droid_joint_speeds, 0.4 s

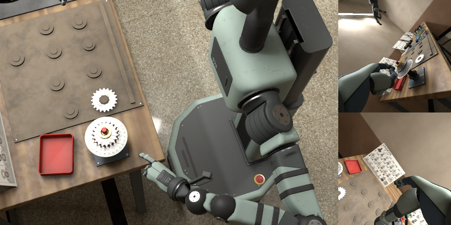R joints 168 26 52 79 80 -38 -49, 460 -221 1294, 0 -3 -100, 100 5 0, 81, tips 13 -11 103, 20 89 104, 5 90 105, -8 34 56. L joints 122 95 63 133 31 -15 -96, 405 207 998, 27 -39 -88, -50 72 -48, 0, tips 27 -65 79, 24 -93 102, 4 -34 54, -8 -32 49. Torso joints 696. Base. Camera 500 597 2453, -13 -35 -93, -95 31 1

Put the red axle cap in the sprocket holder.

[-0.58, -0.19, 0.23, 0.26, -0.68, 0.32, 0.04, 0.00, 0.000, 0.000, 0.000, 0.000, 0.000, 0.000, 0.000, 0.000, 0.000, 0.000, 0.000, 0.000, 0.00, 0.00, 0.00, 0.01, 0.00, 0.00, 0.00, 1.00, 0.000, 0.000, 0.000, 0.000, 0.000, 0.000, 0.000, 0.000, 0.000, 0.000, 0.000, 0.000, 0.000, 0.000, 0.000, 0.000]
